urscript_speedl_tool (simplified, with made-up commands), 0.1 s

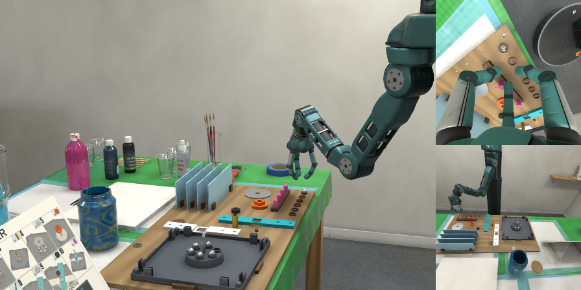R 282 654 2041, 0 100 -1, 14 -1 -99, 28, tips 0 -22 153, 19 11 152, -19 11 152. Base. Camera 753, -1 25 97, 100 3 0

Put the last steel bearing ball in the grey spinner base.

speedl(in_tool([0.063, -0.072, 0.143, -0.01, -0.03, 0.17]), a=5)
rq_move(208)
set_thumb([0.000, 0.000, 0.000])
set_index([0.000, 0.000, 0.000])
set_middle([0.000, 0.000, 0.000])
set_base([0.000, 0.000, 0.00])
